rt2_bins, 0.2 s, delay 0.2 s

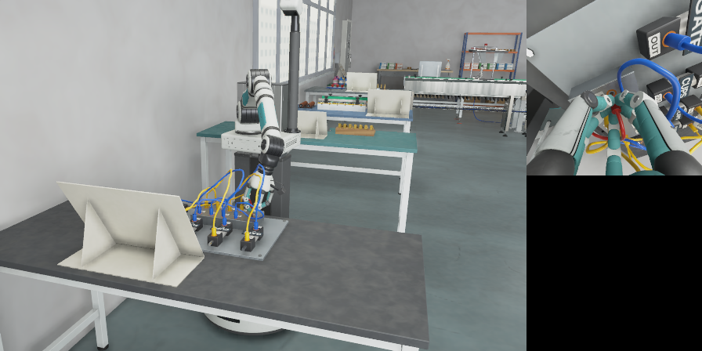R 634 312 901, 11 -27 -96, 34 -89 29, 9, tips 0 -11 145, 12 -4 146, 9 11 145, -8 10 146, -10 -3 146. Base. Camera 2033 1016 1499, -87 -41 -29, -43 90 1

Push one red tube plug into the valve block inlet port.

0 128 128 128 128 128 128 228 128 128 128 128 128 128 128 128 128 128 128 128 128 128 128 128 128 128
